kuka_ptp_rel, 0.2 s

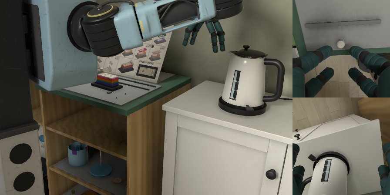R joints 111 36 -95 86 -74 98 140, 508 -160 260, 0 0 -100, 0 100 0, 112, tips 19 -66 131, 19 66 131, -19 66 131, -19 -66 131. L joints 99 129 -112 133 -104 83 -72, 227 463 52, 0 0 -100, 21 -98 0, 22, tips 19 19 131, 19 -20 131, -19 -19 131, -19 19 131. Torso joints 661. Base. Camera -339 -850 463, 62 71 -35, 76 -65 2

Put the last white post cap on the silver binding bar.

L: PTP_REL {A1 -0.27, A2 -0.19, A3 -1.00, A4 -0.45, A5 -0.65, A6 -1.09, A7 -0.07}
L: GRIP(22.0)
